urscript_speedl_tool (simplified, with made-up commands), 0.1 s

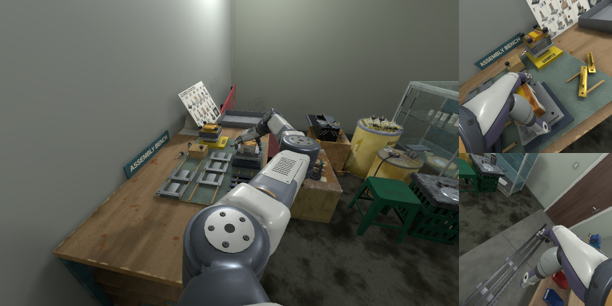R 570 281 -19, 0 100 0, 99 0 12, 96, tips 15 -12 123, 21 106 124, 4 106 125, -13 107 122, -28 104 102. L 101 474 834, 6 97 22, 93 3 -37, 96, tips 16 9 123, 23 -122 116, 3 -110 126, -13 -106 122, -38 -122 87. Base. Head 83 31. Camera 556, 0 52 85, 100 0 0

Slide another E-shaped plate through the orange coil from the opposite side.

right: speedl(in_tool([0.000, 0.000, 0.000, 0.00, 0.00, 0.00]), a=5)
right: rq_move(0)
right: set_thumb([0.000, 0.000, 0.000])
right: set_index([0.000, 0.000, 0.000])
right: set_middle([0.000, 0.000, 0.000])
right: set_ring([0.000, 0.000, 0.000])
right: set_little([0.000, 0.000, 0.000])
left: speedl(in_tool([-0.004, 0.005, 0.007, 0.00, 0.00, 0.00]), a=5)
left: rq_move(3)
left: set_thumb([0.000, 0.000, 0.000])
left: set_index([0.000, 0.000, 0.000])
left: set_middle([0.000, 0.000, 0.000])
left: set_ring([0.000, 0.000, 0.000])
left: set_little([0.000, 0.000, 0.000])
set_base([0.000, 0.000, 0.00])
set_head([0.00, 0.00])
